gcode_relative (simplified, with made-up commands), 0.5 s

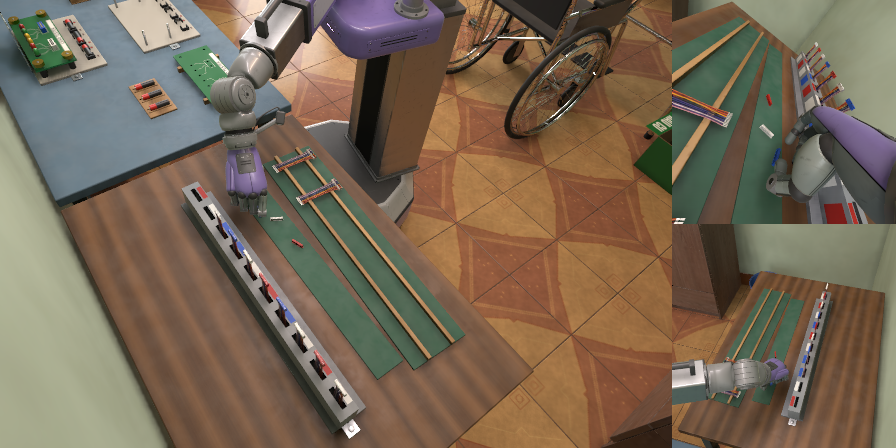R 497 507 822, 1 4 -100, 18 98 4, 10, tips 17 27 104, 17 68 106, 7 37 86, -9 31 78, -18 32 70. Base. Camera 651 1084 1593, -30 -50 -81, -90 43 7

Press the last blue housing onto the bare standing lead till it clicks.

G91 G1 X0.5 Y-0.1 Z-13.3 A0.0 B0.0 C0.3 S10.6
